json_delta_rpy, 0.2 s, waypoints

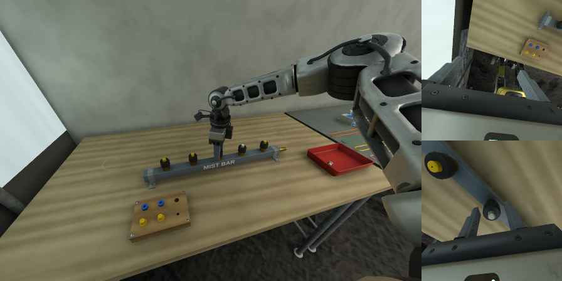R 507 -204 73, 0 0 -100, 81 -58 0, 48. L 380 299 373, 0 0 -100, 0 -100 0, 110. Base. Head -20 34. Camera 123 -30 416, 77 -28 -57, -34 -94 0

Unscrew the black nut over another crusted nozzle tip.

{"right": {"position": {"x": -0.1, "y": 0.0, "z": 0.3}, "rotation": {"roll": 0.0, "pitch": 0.0, "yaw": 5.7}, "grip": 0.19}, "head": {"pan": 0.7, "tilt": -0.1}}
